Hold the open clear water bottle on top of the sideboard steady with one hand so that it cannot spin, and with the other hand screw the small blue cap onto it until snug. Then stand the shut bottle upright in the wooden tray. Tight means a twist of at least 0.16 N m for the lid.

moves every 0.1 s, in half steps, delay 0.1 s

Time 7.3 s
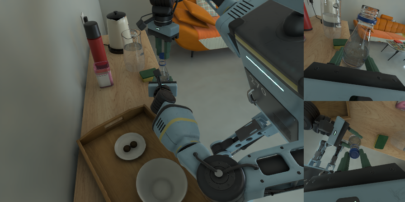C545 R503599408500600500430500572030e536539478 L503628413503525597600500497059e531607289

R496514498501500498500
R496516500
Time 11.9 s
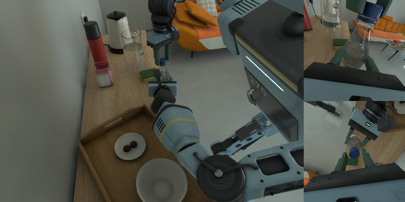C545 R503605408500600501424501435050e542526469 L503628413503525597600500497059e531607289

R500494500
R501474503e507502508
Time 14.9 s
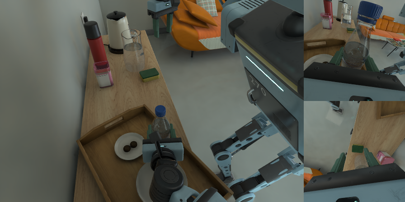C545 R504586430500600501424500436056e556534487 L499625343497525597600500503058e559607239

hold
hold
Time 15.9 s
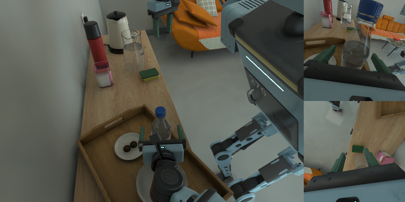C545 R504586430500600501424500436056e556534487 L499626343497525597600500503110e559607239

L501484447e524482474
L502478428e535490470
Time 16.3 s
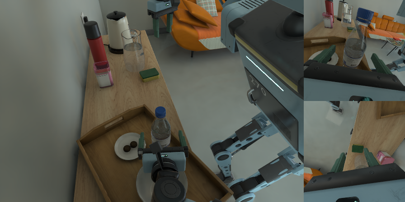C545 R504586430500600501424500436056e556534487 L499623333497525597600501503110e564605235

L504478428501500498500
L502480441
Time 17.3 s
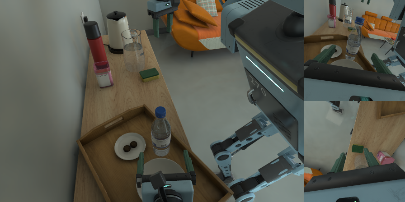C545 R504586430500600501424500436056e556534487 L500618314497524597600500504110e572603228

hold
hold
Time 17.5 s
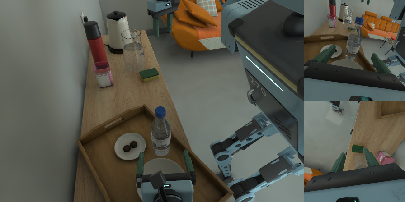C545 R504586430500600501424500436056e556534487 L500618314497524597600500504110e572603228

hold
hold
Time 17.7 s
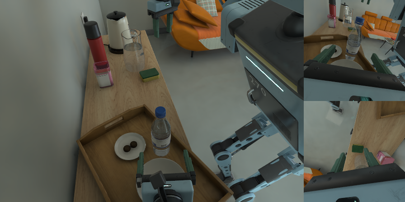C545 R504586430500600501424500436056e556534487 L500618314497524597600500504110e572603228

done
